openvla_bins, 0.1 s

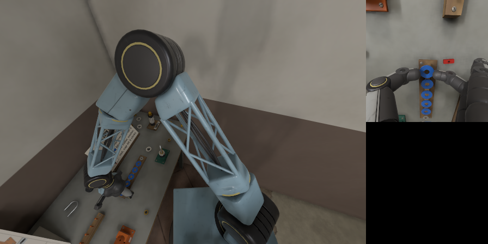R -324 371 721, -1 65 76, -94 -26 21, 25, tips 0 -26 158, 30 112 168, 0 22 159, -30 112 168. Base. Camera 820, 0 -65 -76

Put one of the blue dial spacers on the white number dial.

131 113 116 128 128 128 17 128 128 128 128 128 128 128 128 128 128 128 128 128 128 128
